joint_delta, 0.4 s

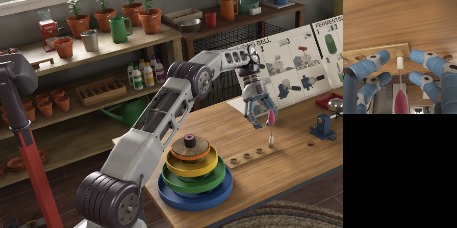R joints -6 63 43 -27 97 43, 984 -39 73, -33 -48 -81, 82 -57 0, 27, tips 18 -21 147, 18 22 146, -18 21 147, -18 -21 146. Torso joints 351. Base. Camera -135 -679 835, 63 62 -48, 65 -75 -12

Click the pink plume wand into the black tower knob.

R533439650489407513498t500502500i500499500m500498500r500501500
